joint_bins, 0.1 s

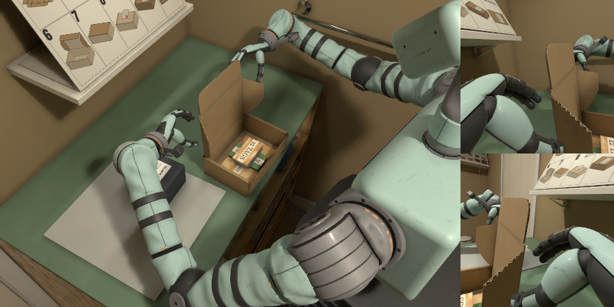R joints 54 31 -15 55 -104 103 115, 554 -132 1008, -44 62 -65, 56 75 34, 57, tips 13 5 105, 18 74 106, 3 74 105. L joints 32 31 -7 96 111 -77 18, 507 118 1007, -18 -74 -65, -80 50 -34, 57, tips 13 -4 104, 17 -74 105, 3 -74 105. Torso joints 278. Base. Camera 4 512 1695, 43 -46 -77, -70 -71 3

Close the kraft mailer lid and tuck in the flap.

126 127 128 131 128 126 130 181 128 128 128 128 128 128 128 128 128 128 126 127 128 126 130 129 180 128 128 128 128 128 128 128 128 128 128 128 128 128
